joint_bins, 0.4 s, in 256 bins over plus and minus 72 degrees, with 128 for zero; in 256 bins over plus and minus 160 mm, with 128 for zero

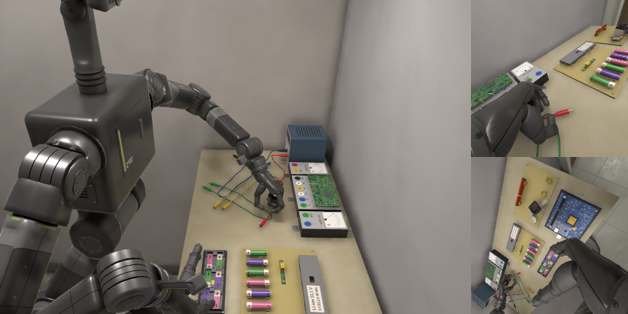R joints -11 49 30 133 91 -95 120, 302 -264 252, 19 94 -29, 23 -33 -92, 96, tips 15 -12 123, 21 106 124, 4 106 125, -13 107 122, -28 104 102. L joints 24 63 -53 109 62 -31 28, 395 216 32, -9 -39 -92, -96 29 -3, 10, tips 17 -30 106, 18 -65 108, 6 -44 74, -10 -40 66, -21 -39 59. Torso joints 374. Base. Camera 441 -748 835, -13 84 -52, 99 16 1

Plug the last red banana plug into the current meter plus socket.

128 128 128 128 128 128 128 255 128 128 128 128 128 128 128 128 128 128 128 128 128 128 128 132 124 124 122 143 126 108 26 128 128 128 128 128 128 128 128 128 128 128 128 128 128 128 128 128 128 128
